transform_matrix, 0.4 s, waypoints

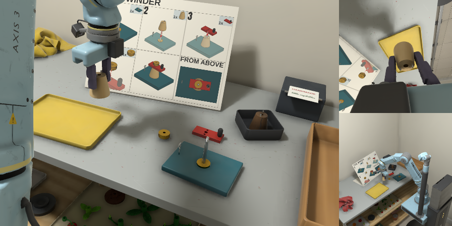R 525 166 969, 0 0 -100, -100 9 0, 37. Base. Camera -37 -213 1287, 80 30 -52, 40 -92 7
matrix: -0.090 -0.996 0.000 0.525 -0.996 0.090 0.002 0.166 -0.002 0.000 -1.000 0.969; gripper: 0.037
base: 0.000 0.000 0.000

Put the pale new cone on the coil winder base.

matrix: -0.145 -0.989 0.002 0.523 -0.989 0.145 0.004 0.020 -0.005 -0.001 -1.000 0.969; gripper: 0.001
